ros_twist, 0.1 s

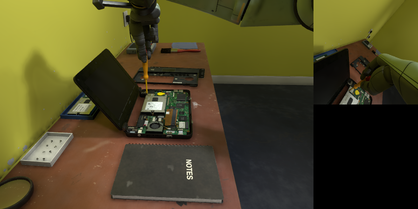R 367 511 161, 8 -3 -100, 99 13 7, 3, tips 20 45 148, 31 65 149, 7 68 149, -14 52 67. Camera -289 379 359, 86 13 -49, 13 -99 -4

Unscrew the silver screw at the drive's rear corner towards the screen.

twist: {linear: {x: 0.004, y: -0.007, z: 0.000}, angular: {x: 0.02, y: 0.00, z: 1.12}}
gripper: {position: 0.000}
thumb: {thumb_x: 0.000, thumb_y: 0.000, thumb_z: 0.000}
index: {index_x: 0.000, index_y: 0.000, index_z: 0.000}
middle: {middle_x: 0.000, middle_y: 0.000, middle_z: 0.000}
ring: {ring_x: 0.000, ring_y: 0.000, ring_z: 0.000}
